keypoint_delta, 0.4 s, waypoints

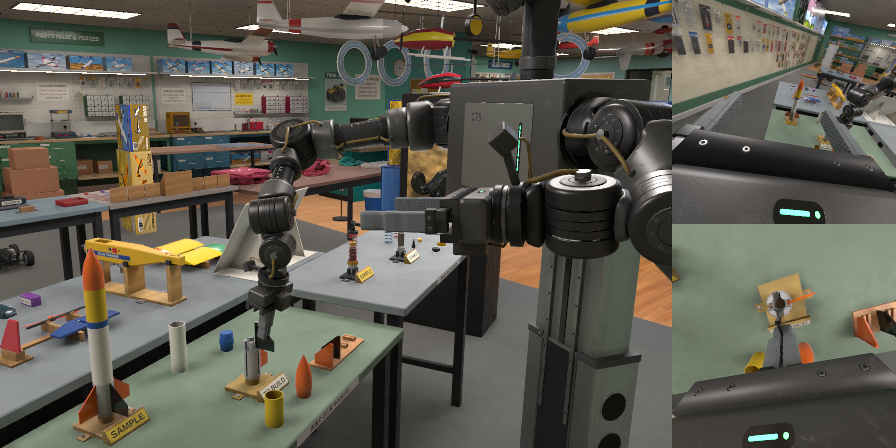R -163 523 1203, -18 98 10, 49 0 87, 1. L 63 131 650, -91 7 40, 41 4 91, 110. Base. Camera 668, 0 22 98, 100 0 0

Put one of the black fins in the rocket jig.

R498518500502499503498499495 L500500500 B500500500
